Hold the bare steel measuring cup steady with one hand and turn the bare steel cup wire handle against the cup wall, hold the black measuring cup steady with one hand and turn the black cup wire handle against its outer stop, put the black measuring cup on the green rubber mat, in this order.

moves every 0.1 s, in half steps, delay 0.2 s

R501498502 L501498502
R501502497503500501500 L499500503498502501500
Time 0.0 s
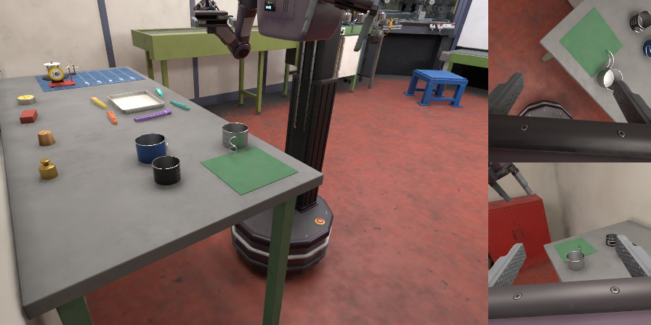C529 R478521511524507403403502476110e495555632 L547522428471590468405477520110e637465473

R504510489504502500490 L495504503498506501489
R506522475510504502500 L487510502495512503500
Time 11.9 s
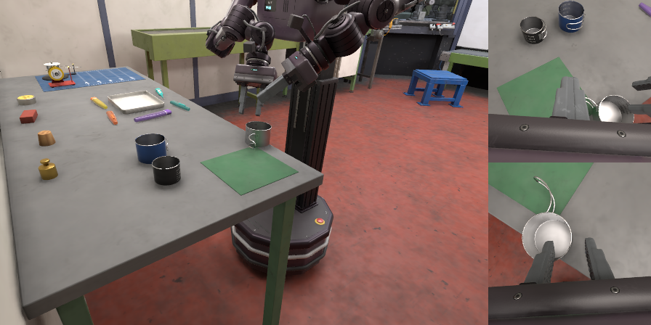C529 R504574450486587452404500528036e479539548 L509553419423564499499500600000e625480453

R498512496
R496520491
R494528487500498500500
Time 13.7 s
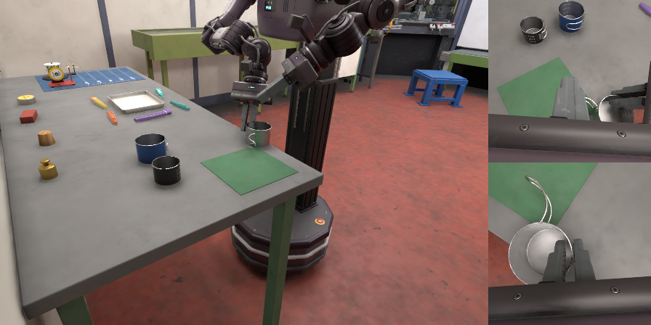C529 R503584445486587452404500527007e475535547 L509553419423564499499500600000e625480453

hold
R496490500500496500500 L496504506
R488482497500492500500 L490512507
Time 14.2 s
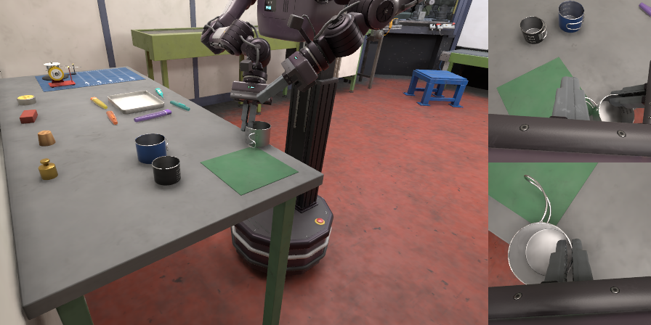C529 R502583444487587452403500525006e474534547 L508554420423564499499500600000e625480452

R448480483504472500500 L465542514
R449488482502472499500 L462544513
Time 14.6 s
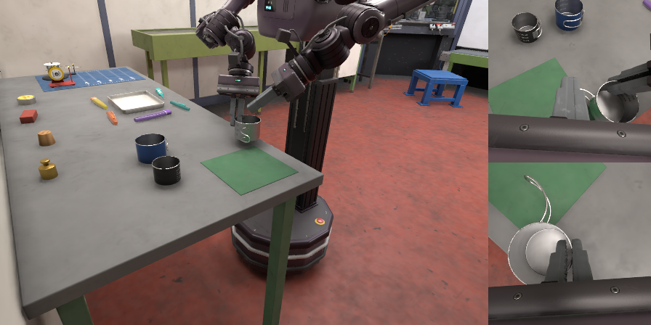C529 R493579441495588452400499510006e470529545 L502561421423564499498500600000e621485448

R490494498 L476522505
L486510504
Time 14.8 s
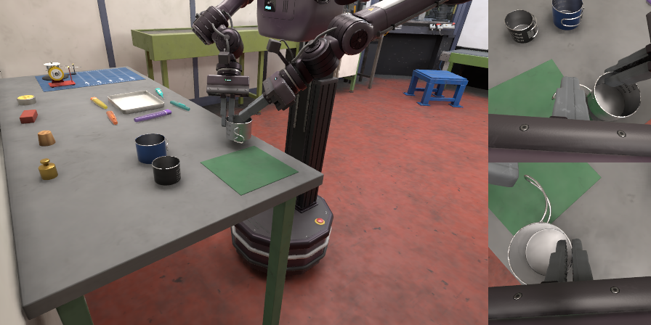C529 R488579439499588453400500501006e468527545 L498566422423564499498500600000e617489445

R502498504500500500500 L495504503
hold
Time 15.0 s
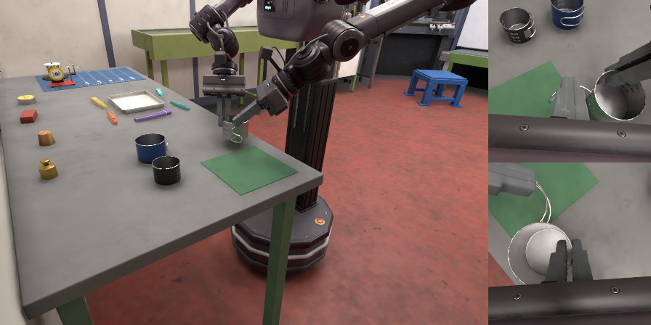C529 R487578438501588453400499498006e467526545 L494569423424565498497500600000e614493443

hold
hold
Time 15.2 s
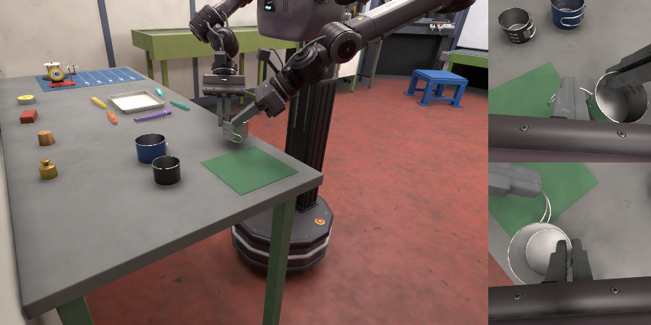C529 R487578438500588453400499498006e467526545 L494570422424565498497500600000e614493443

L490504502
L477514502499500503500
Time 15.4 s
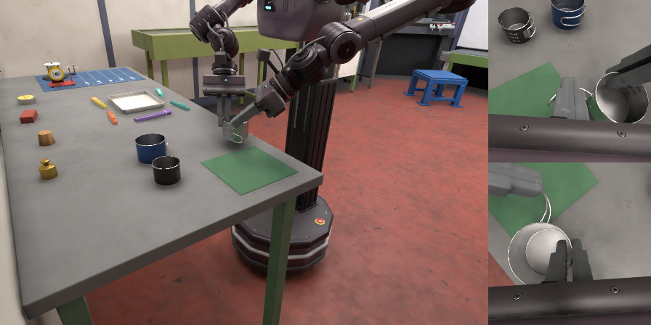C529 R487578438501588453400499498006e467526545 L494570422424565498497500600000e614493443

L468522502
L469524499500502500500
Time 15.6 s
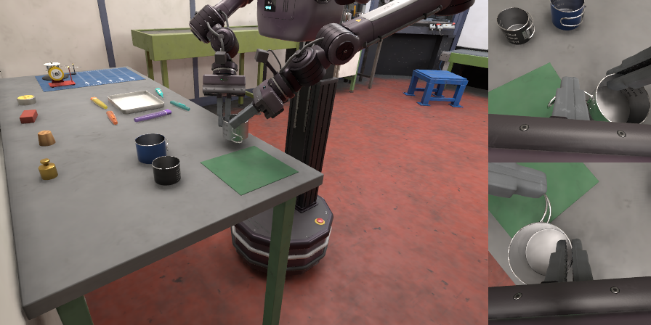C529 R487578438500588453400499498006e467526544 L492571423424564498497500600000e613494443

L491516491
L519508484
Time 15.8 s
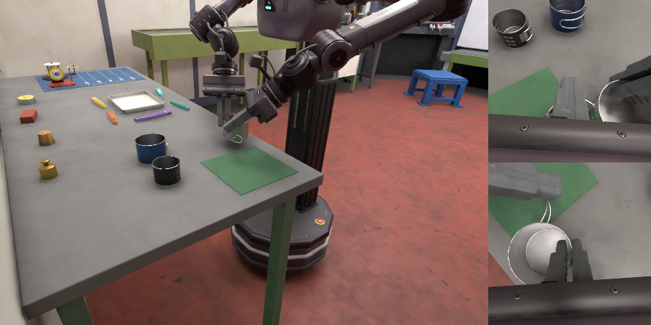C529 R487578438500588453400499498006e467526545 L488574422423564498498500600000e610497441

L541502487
L551498496
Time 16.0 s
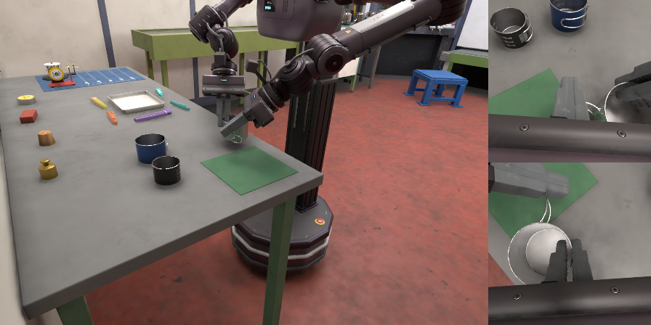C529 R487578438501588453400500498006e467526544 L488576421423564499498500600000e608499440

L553498510
L548500522
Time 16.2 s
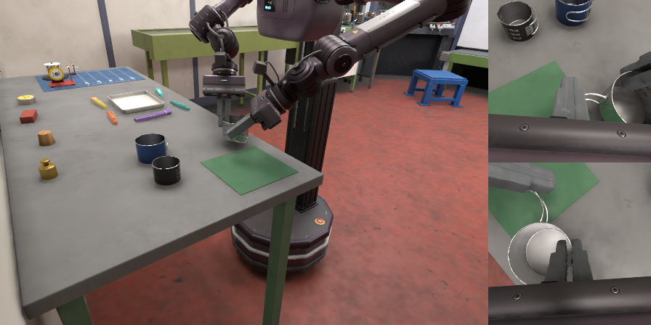C529 R487578438501588453400499498006e467526544 L493576419423564499498500600000e610497441

L541500531
L533498542
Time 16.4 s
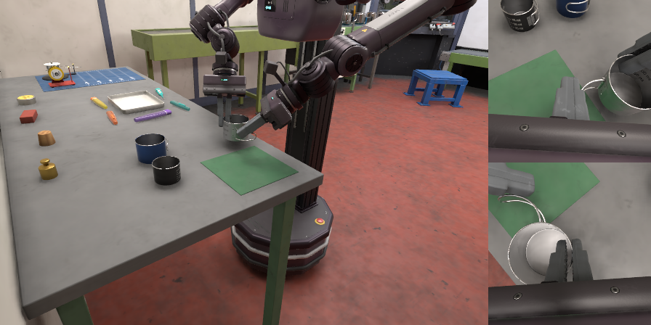C529 R487578438500588453400499498006e467526544 L499576420423564499498500600000e614493443

L522498547
L513498547
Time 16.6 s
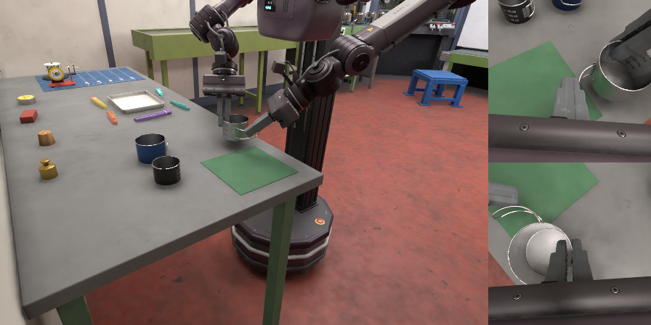C529 R487578438501588453400499498006e467526545 L503576424423564499498500600000e617490445

L505500539
L498498529
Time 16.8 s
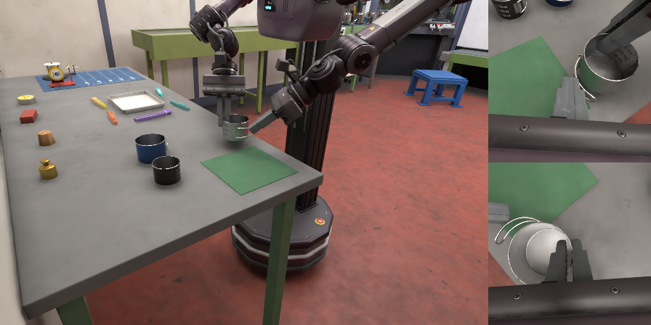C529 R487578438501588453400499498006e467526545 L505576429423564498498500600000e619488446

L495498522
L496498515
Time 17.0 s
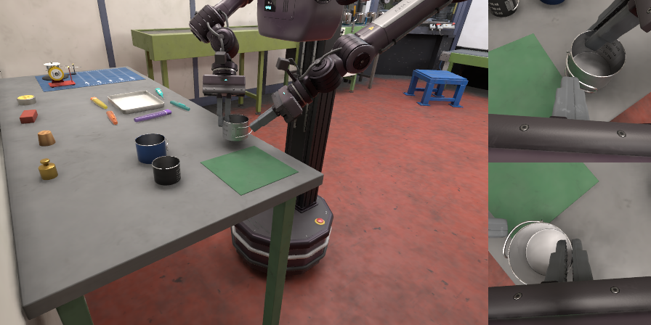C529 R487578438500588453400499498006e467526544 L506576433423564498498500600000e619487447

hold
hold
